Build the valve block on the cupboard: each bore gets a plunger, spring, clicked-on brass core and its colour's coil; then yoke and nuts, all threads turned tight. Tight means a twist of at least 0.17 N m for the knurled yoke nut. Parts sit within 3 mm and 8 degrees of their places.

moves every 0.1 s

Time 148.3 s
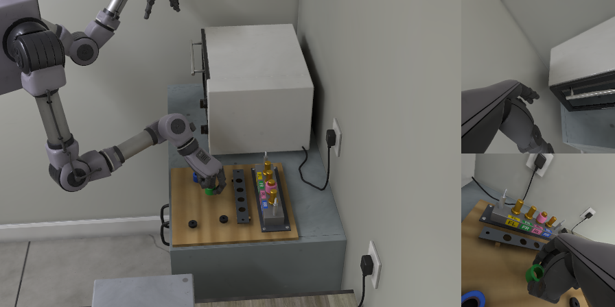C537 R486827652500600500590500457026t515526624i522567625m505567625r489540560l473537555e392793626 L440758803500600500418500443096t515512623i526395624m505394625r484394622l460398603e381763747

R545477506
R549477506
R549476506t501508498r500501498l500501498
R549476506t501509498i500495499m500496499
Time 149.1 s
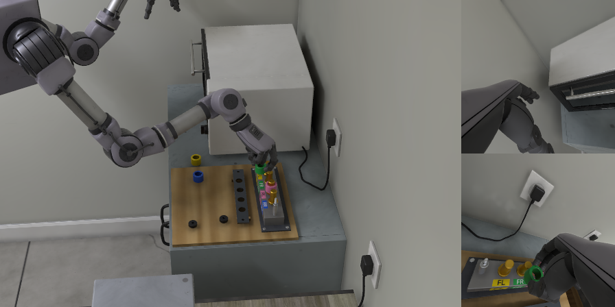C537 R524810657499600500590501457026t515526624i522567625m505567625r488543556l472540551e427781638 L440758803500600500418500443096t515512623i526395624m505394625r484394622l460398603e381763747

R517505502
R507507501
Rt500508498m500496498
Rt500506499i500496499m500497499
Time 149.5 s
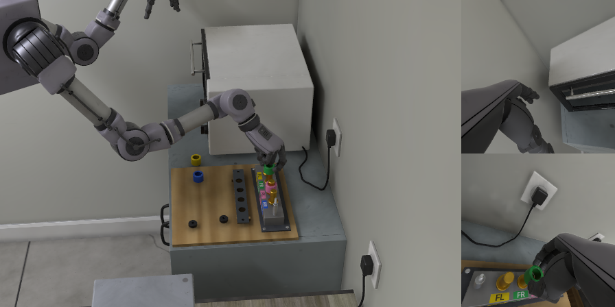C537 R528812658500600500590500457026t515526624i522567625m505567625r488543556l472540551e430779641 L440758803500600500418500443096t515512623i526395624m505394625r484394622l460398603e381763747

hold
R500501500499499500500
R500500501498499499500t501507499r500500501
R500500501497500498500
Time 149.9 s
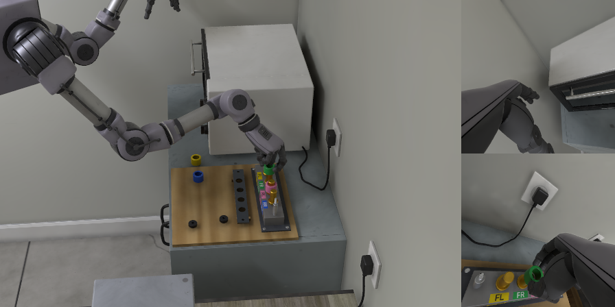C537 R528812658500600499590500457026t514526624i522567625m505567625r488543556l472540551e430779641 L440758803500600500418500443096t515512623i526395624m505394625r484394622l460398603e381763747

R500501501497500499500
R500503500
R501503500
R500504500
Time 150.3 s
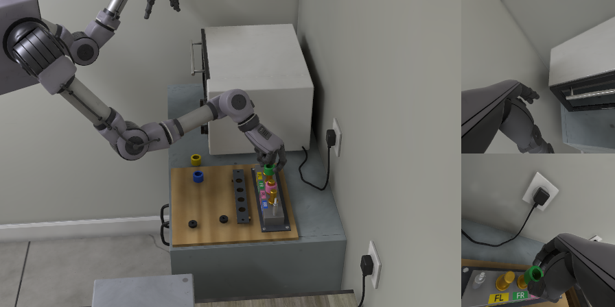C537 R528813658501600496591497458026t515526624i522567625m505567625r488543556l472540551e429779642 L440758803500600500418500443096t515512623i526395624m505394625r484394622l460398603e381763747

hold
hold
hold
R500506500
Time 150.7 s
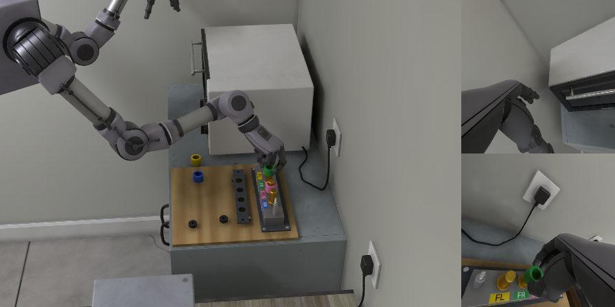C537 R528813658501600496591497458026t515526624i522567625m505567625r488543556l472540551e429779642 L440758803500600500418500443096t515512623i526395624m505394625r484394622l460398603e381763747

R500513500
R500516500
R500514500t501505499i500498500m500498499
R500510500t500502500i500499500m500499500
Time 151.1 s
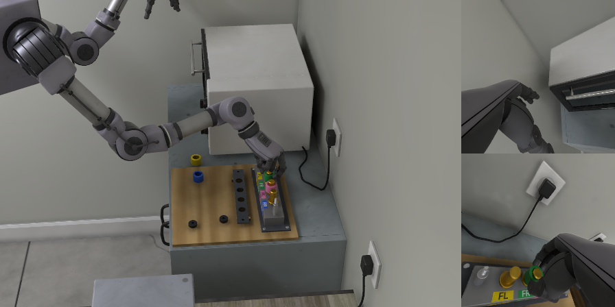C537 R528819658501600496591497458027t515526624i522567625m505568625r488543556l472540551e428780642 L440758803500600500418500443096t515512623i526395624m505394625r484394622l460398603e381763747

R500507500t500499500i500501500m500501500
hold
Rt500499500i500501500m500501500
Rt500499500i500501500m500501500
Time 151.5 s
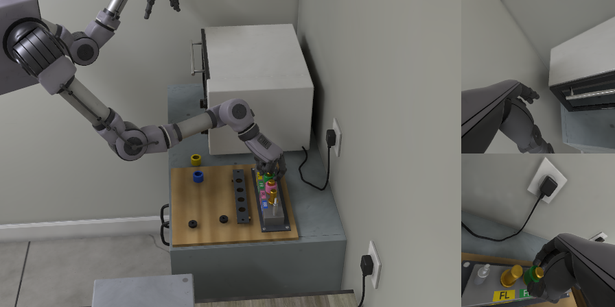C537 R528820658501600496590497458029t514524624i522568625m505569625r488543556l472540551e428780643 L440758803500600500418500443096t515512623i526395624m505394625r484394622l460398603e381763747

Rt500497500i500503500m500503500
Rt500496500i500505500m500505500r500499503l500499502
Rr500498506l500499504
Rr500498507l500499505
